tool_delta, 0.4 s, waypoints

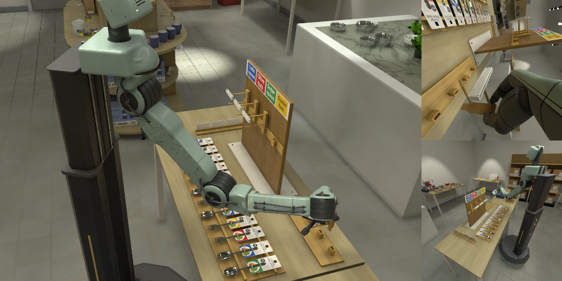R 452 1009 1068, 65 73 21, -26 -5 97, 6, tips 19 38 148, 22 75 150, 8 52 78, -14 50 69. Base. Camera 1201, 1 55 83, 100 -2 0

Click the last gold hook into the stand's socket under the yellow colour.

R493589455494500503494t506542480i507460479m500501499r500501498 B500500500
